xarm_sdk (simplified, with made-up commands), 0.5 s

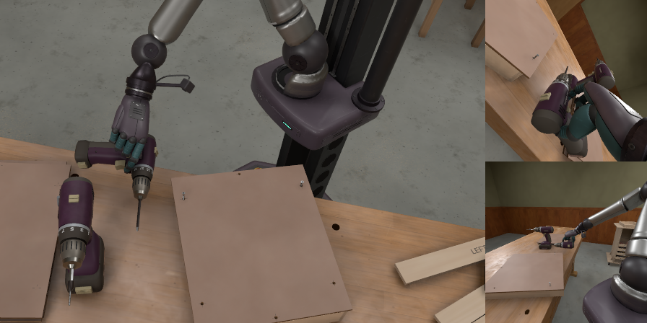R 572 3 96, 36 -3 -93, 49 85 16, 40, tips 17 11 125, 17 86 125, 6 45 62, -10 43 56, -22 41 51. Camera 900 700 1071, -44 -44 -78, -80 59 11
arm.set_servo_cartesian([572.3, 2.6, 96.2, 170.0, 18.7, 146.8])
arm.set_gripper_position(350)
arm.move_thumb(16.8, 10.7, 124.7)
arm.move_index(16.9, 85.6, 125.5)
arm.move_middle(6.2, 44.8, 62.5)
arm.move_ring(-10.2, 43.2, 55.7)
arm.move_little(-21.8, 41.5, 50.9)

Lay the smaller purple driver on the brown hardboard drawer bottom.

arm.set_servo_cartesian([522.8, 101.3, 152.6, 169.9, 21.2, 157.7])
arm.set_gripper_position(214)
arm.move_thumb(18.8, 53.1, 113.0)
arm.move_index(19.2, 46.3, 116.3)
arm.move_middle(6.2, 44.9, 62.5)
arm.move_ring(-10.3, 43.6, 55.4)
arm.move_little(-21.4, 41.5, 50.9)
